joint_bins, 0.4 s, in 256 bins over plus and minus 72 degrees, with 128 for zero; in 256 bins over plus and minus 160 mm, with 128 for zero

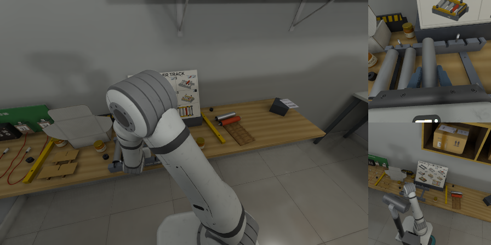R joints -47 31 131 -125 44 -17, 504 295 79, 82 5 -57, 6 -100 0, 37. Torso joints 515. Base. Head -9 43. Camera 5 137 692, 73 -12 -68, -16 -99 0

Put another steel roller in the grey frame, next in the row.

128 134 127 124 132 134 0 128 128 128 128 128 128
